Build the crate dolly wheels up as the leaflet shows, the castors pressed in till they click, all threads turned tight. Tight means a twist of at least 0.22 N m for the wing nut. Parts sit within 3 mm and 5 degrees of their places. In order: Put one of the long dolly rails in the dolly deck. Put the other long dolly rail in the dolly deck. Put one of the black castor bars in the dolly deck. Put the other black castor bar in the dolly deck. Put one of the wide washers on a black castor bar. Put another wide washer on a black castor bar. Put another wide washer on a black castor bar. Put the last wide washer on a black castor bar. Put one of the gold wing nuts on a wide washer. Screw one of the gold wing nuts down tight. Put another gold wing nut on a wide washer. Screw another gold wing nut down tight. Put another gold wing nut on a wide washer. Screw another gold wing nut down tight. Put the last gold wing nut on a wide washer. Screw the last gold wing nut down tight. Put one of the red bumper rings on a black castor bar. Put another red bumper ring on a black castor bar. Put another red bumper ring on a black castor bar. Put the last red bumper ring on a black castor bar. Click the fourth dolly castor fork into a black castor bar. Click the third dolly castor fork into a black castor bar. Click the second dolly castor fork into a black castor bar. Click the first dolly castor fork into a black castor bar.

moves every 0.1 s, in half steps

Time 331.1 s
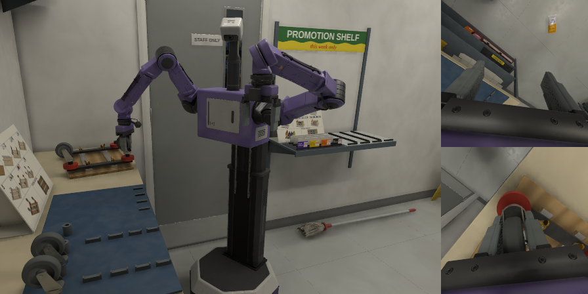C515 R378612632500600500474500403035e435497619 L531549488500600500579500438094e598525527

hold
hold
R501490502501500502521
hold
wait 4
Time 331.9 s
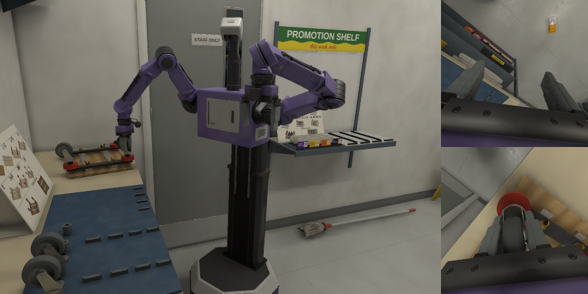C515 R377612632500600500474500403046e435497619 L531549488500600500579500438094e598525527

R503492500
hold
R500494500
R500478500
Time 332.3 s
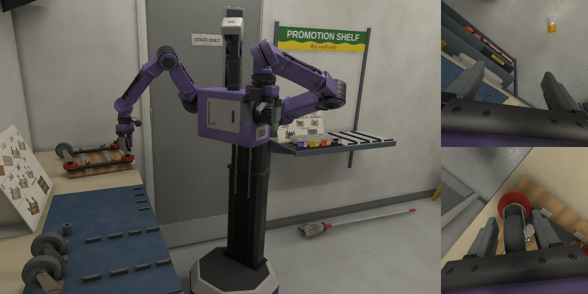C515 R378611632500600500474500403056e436497619 L531549488500600500579500438094e598525527

R500450500
R502418499
R498392494
R492374483e564472510
